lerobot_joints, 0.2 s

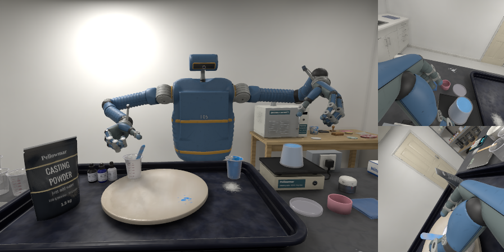R joints 128 105 30 135 -14 30 -1, 605 -415 211, 70 70 -16, 68 -72 -16, 49, tips 27 22 199, 27 125 199, 11 70 119, -18 65 106. L joints 134 98 65 116 95 59 -125, 582 495 317, 19 -62 -76, -94 -35 5, 110, tips 26 -7 198, 37 -142 200, 7 -143 199, -22 -143 194. Torso joints 322. Camera 1577 -139 452, -98 2 -18, 2 100 -1
{"right_j1.pos": 128.0, "right_j2.pos": 104.7, "right_j3.pos": 30.0, "right_j4.pos": 135.3, "right_j5.pos": -13.8, "right_j6.pos": 29.8, "right_j7.pos": -1.3, "right_grip.pos": 32, "right_thumb_x.pos": 26.6, "right_thumb_y.pos": 22.0, "right_thumb_z.pos": 198.8, "right_index_x.pos": 26.7, "right_index_y.pos": 124.8, "right_index_z.pos": 199.5, "right_middle_x.pos": 11.0, "right_middle_y.pos": 69.9, "right_middle_z.pos": 119.4, "right_ring_x.pos": -18.4, "right_ring_y.pos": 65.1, "right_ring_z.pos": 106.1, "left_j1.pos": 133.9, "left_j2.pos": 98.1, "left_j3.pos": 65.3, "left_j4.pos": 116.3, "left_j5.pos": 94.9, "left_j6.pos": 59.1, "left_j7.pos": -124.9, "left_grip.pos": 71, "left_thumb_x.pos": 26.4, "left_thumb_y.pos": -6.9, "left_thumb_z.pos": 198.0, "left_index_x.pos": 37.2, "left_index_y.pos": -142.5, "left_index_z.pos": 199.8, "left_middle_x.pos": 7.1, "left_middle_y.pos": -142.7, "left_middle_z.pos": 199.5, "left_ring_x.pos": -21.6, "left_ring_y.pos": -143.1, "left_ring_z.pos": 193.5, "t1.pos": 322.4}

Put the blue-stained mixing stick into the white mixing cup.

{"right_j1.pos": 117.2, "right_j2.pos": 113.6, "right_j3.pos": 46.1, "right_j4.pos": 139.9, "right_j5.pos": -0.6, "right_j6.pos": 24.8, "right_j7.pos": -15.4, "right_grip.pos": 31, "right_thumb_x.pos": 27.1, "right_thumb_y.pos": 23.7, "right_thumb_z.pos": 198.0, "right_index_x.pos": 26.7, "right_index_y.pos": 125.0, "right_index_z.pos": 199.4, "right_middle_x.pos": 11.0, "right_middle_y.pos": 70.1, "right_middle_z.pos": 119.1, "right_ring_x.pos": -18.3, "right_ring_y.pos": 65.1, "right_ring_z.pos": 105.7, "left_j1.pos": 133.8, "left_j2.pos": 97.9, "left_j3.pos": 65.2, "left_j4.pos": 116.3, "left_j5.pos": 94.8, "left_j6.pos": 59.1, "left_j7.pos": -124.8, "left_grip.pos": 72, "left_thumb_x.pos": 26.4, "left_thumb_y.pos": -7.0, "left_thumb_z.pos": 198.0, "left_index_x.pos": 37.1, "left_index_y.pos": -142.6, "left_index_z.pos": 199.8, "left_middle_x.pos": 7.2, "left_middle_y.pos": -142.7, "left_middle_z.pos": 199.6, "left_ring_x.pos": -21.6, "left_ring_y.pos": -143.3, "left_ring_z.pos": 193.5, "t1.pos": 322.1}
